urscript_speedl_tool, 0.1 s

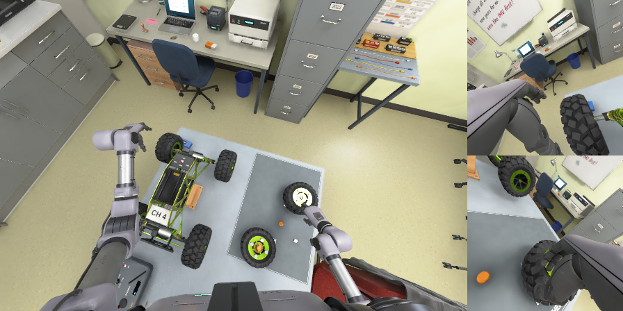R 372 892 4, 1 100 0, -27 0 96, 33, tips 14 23 124, 23 71 125, 5 71 125, -11 40 66, -27 38 59. L -439 700 361, 0 100 0, 4 0 -100, 96, tips 15 12 123, 26 -105 124, 5 -106 125, -16 -106 122, -40 -102 103. Base. Camera 1773, 0 93 36, 100 0 0

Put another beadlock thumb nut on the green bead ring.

speedl(in_tool([0.080, -0.139, 0.076, 0.06, -0.02, -1.10]), a=5) # right
rq_move(168) # right
set_thumb([0.000, 0.000, 0.000]) # right
set_index([0.000, 0.000, 0.000]) # right
set_middle([0.000, 0.000, 0.000]) # right
set_ring([0.000, 0.000, 0.000]) # right
set_little([0.000, 0.000, 0.000]) # right
speedl(in_tool([0.000, 0.000, 0.000, 0.00, 0.00, 0.00]), a=5) # left
rq_move(0) # left
set_thumb([0.000, 0.000, 0.000]) # left
set_index([0.000, 0.000, 0.000]) # left
set_middle([0.000, 0.000, 0.000]) # left
set_ring([0.000, 0.000, 0.000]) # left
set_little([0.000, 0.000, 0.000]) # left
set_base([0.000, 0.000, 0.00])
